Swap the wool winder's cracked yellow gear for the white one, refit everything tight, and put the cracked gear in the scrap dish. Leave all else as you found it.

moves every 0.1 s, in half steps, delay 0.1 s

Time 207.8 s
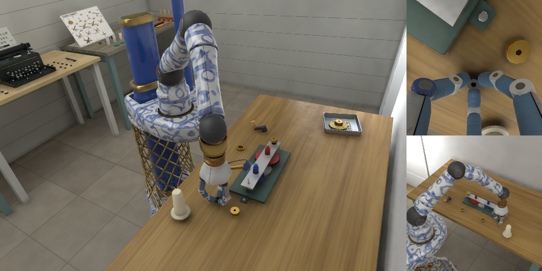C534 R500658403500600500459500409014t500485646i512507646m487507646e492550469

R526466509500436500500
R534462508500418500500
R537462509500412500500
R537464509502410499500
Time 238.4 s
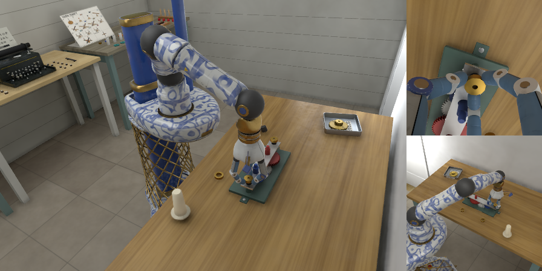C534 R524646409500600500426500567022t500482645i517510646m483509646e464555456

R500500500500566500500t500516492i479488487m520489488
R500500500500594500500t500514493i481489489m518490490
R500498500500610500500t500513493i481490489m517490490
R500498500501616502500t500514493i480489488m518490489
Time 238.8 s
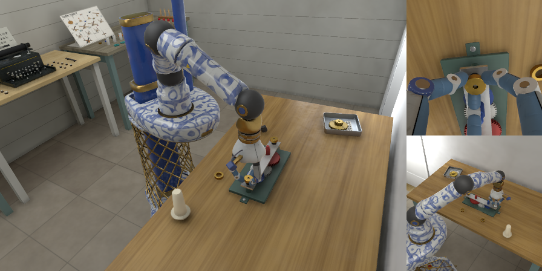C534 R524646409501600500482500598021t500483645i517509646m484509645e468551459

R500498500501618502500t500515492i478489487m519489488
R501500502500618500500i478488487m520489488
R501498502500616500500
R501498502500616500500i478489487m519489489
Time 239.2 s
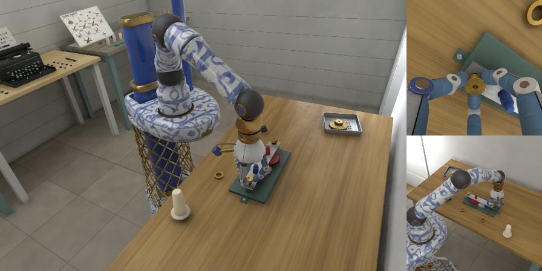C534 R524646409500600500564500577020t500482645i517509646m484509645e474548463

R500500500500616500500
R502500499500618500500e521494512
R502498499501618502500
R503498501500616500500
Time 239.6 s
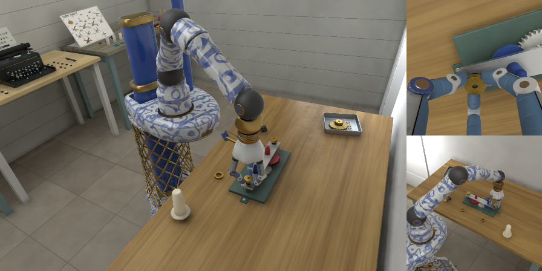C534 R524646409500600500599500511020t500482645i517509646m484508645e478547465

R503500501500616500500
R502500499500616500500
R502500499500616500500
R502500499498616501500
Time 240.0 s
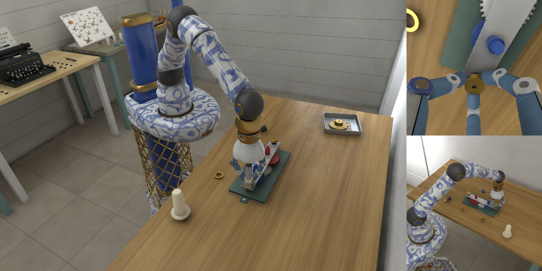C534 R524646409500600500573500431020t500482645i516509646m484508645e483546468

R502500499500616500500t500517491m520491488
R502500499500618500500
R501500497500618500500
R501498497498616501500
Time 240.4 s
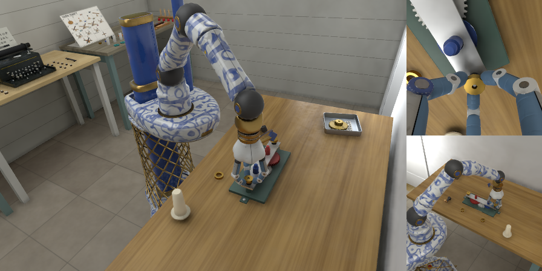C534 R524646410501600500494500400020t500482645i516509645m484508645e489546472

R501498497498616501500t500517491i478489486m522491487
R501500497500616500500
R501500497500616500500t500518491i478488486m522490487
R501498497501618502500i477488486
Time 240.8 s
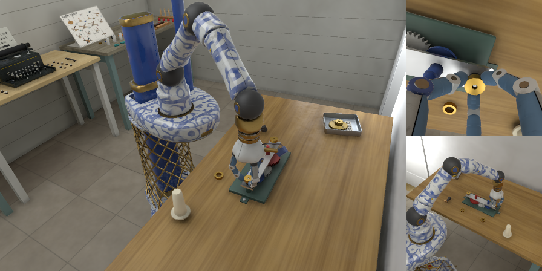C534 R524646410501600500420501439020t500482645i516509645m484509645e494546475

R499500498499616503500
R499500498498616501500
R499500498498618501500
R497500497500618500500t500516491i477489486m520488487
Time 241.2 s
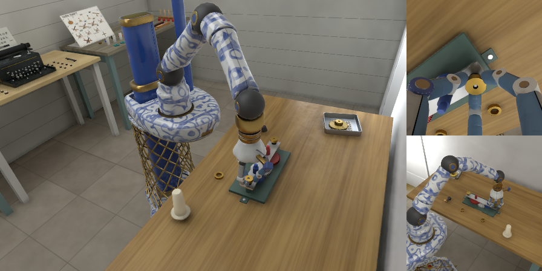C534 R524646409501600500402501522020t500483645i517508646m485511645e501547478

R497500499500604500500t500515492i476493487m518485488e519508507
R498498501501580502500t500514493i477498489m514482489
R498498501501552502500t500513493i476501489m512480489
Rt501513494m512479490
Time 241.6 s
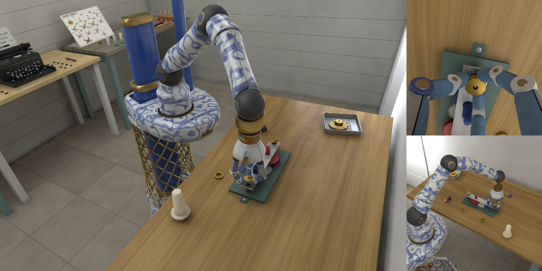C534 R524647409500600500438500579020t500484645i518503645m488515645e505549480

R498498501500506500500t501512494i476503490m511478490
Rt501512494m510478490
Rt501512494i477504490m510478490
Rt501512494i477505490m510478490
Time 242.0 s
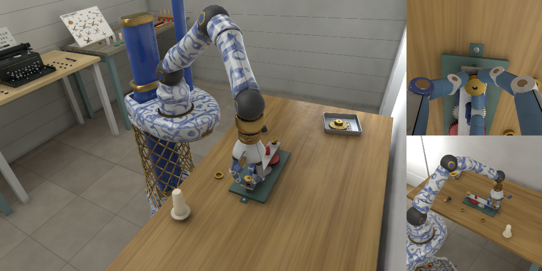C534 R524646409500600500442500582020t500483645i517504645m486514645e506550480

Rt501511494m510478490
R501498502t501511495i478505491m510478490
Rt501512494i477505490m511478489
Ri476504489m512477488
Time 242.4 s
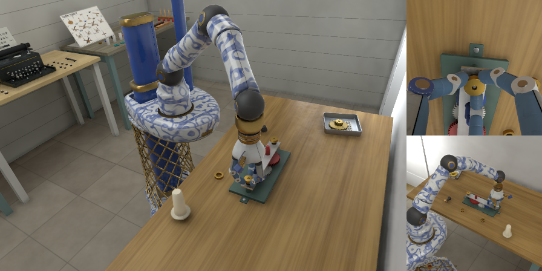C534 R524646409500600500442500582020t500483645i516505645m485513646e506550480

hold
hold
R503498503500540500500t501513494i477504490m512477488
R503498503500574500500t501510495i483499492m512484491e530514516
